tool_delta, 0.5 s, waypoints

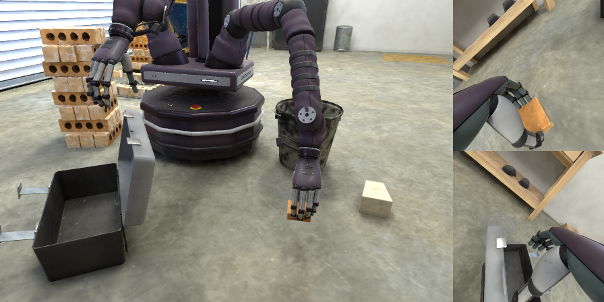R -287 222 812, 0 100 0, -32 0 -95, 114, tips 15 -24 137, 21 109 141, 4 109 141, -13 110 136, -28 111 118. L 214 540 740, 1 100 4, 25 -5 97, 61, tips 15 -5 140, 21 -81 140, 4 -81 140, -12 -80 136, -27 -78 121. Camera 649, 0 43 90, 100 0 0

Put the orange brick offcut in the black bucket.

R500500500500500500500 L461664382482505457485t500471496i500518497m500509498r500505499l500500500
